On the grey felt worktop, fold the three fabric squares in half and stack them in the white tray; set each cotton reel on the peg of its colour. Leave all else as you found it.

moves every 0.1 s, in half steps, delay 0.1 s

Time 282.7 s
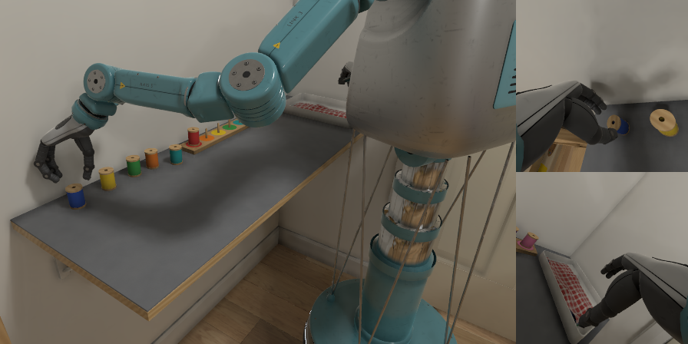C528 R576579546497586551495449586090t516495625i521599625m504600625e650567510 L409594423497600500599503510042t515482625i521425625m504425625e503541400

hold
L500504500
L500510500
L499518502
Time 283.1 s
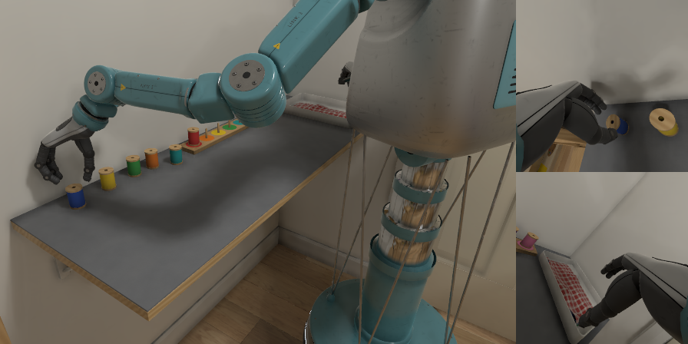C528 R576579546497586551495449586090t516495625i521599625m504600625e650567510 L409595423497600500599503510042t515482625i521425625m504425625e503541400

L500522500
L500528500
L500532500e497502508
L500530500
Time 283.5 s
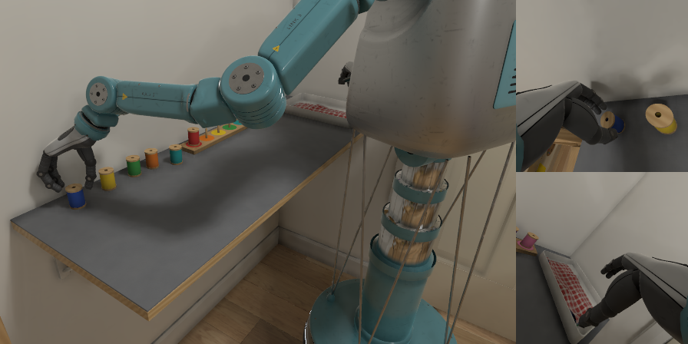C528 R576579546497586551495449586090t516495625i521599625m504600625e650567510 L409600424497600500599503510042t515482625i521425625m504425625e503542402

L500524500
L500514500
hold
hold
